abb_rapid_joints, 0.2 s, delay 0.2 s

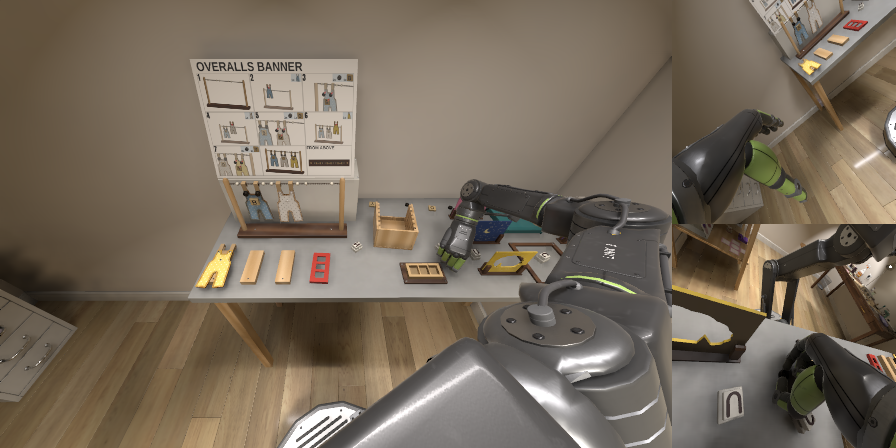R joints 47 83 -71 67 118 -95 -142, 270 -550 -2, -1 -1 -100, -52 85 0, 4, tips 18 32 106, 19 59 107, 6 43 73, -10 40 65, -21 39 59. L joints 137 107 -108 104 106 -89 -32, 327 482 240, 0 -1 -100, -81 58 -1, 96, tips 15 12 123, 21 -106 124, 4 -106 125, -13 -107 122, -28 -104 102. Torso joints 439. Base. Head -30 44. Camera 92 -41 562, 63 -36 -69, -49 -87 0
T_ROB_R: MoveAbsJ [46.8,82.6,-71.1,67.3,117.9,-95.1,-142.3], vmax, fine, tool0;
T_ROB_R: g_MoveTo 4.1;
T_ROB_R: Set_thumb [17.8,32.0,105.6];
T_ROB_R: Set_index [18.5,59.0,107.1];
T_ROB_R: Set_middle [5.9,43.2,73.2];
T_ROB_R: Set_ring [-10.1,40.0,65.4];
T_ROB_R: Set_little [-21.5,39.5,59.1];
T_ROB_L: MoveAbsJ [136.9,106.5,-107.7,104.1,106.1,-88.6,-31.9], vmax, fine, tool0;
T_ROB_L: g_MoveTo 96.0;
T_ROB_L: Set_thumb [15.0,12.0,123.1];
T_ROB_L: Set_index [21.1,-105.6,124.2];
T_ROB_L: Set_middle [4.0,-106.2,125.3];
T_ROB_L: Set_ring [-12.5,-106.9,121.5];
T_ROB_L: Set_little [-28.1,-104.4,102.2];
Set_torso [439.1];
Set_base [0.0,0.0,0.0];
Set_head [-29.6,44.0];

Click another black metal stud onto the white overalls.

T_ROB_R: MoveAbsJ [47.9,84.1,-70.0,69.2,117.8,-96.8,-140.8], vmax, fine, tool0;
T_ROB_R: g_MoveTo 0.3;
T_ROB_R: Set_thumb [18.3,37.9,103.2];
T_ROB_R: Set_index [19.4,52.6,104.7];
T_ROB_R: Set_middle [5.9,43.2,68.0];
T_ROB_R: Set_ring [-10.0,40.0,61.2];
T_ROB_R: Set_little [-20.7,40.0,55.1];
Set_base [-0.1,0.1,0.0];
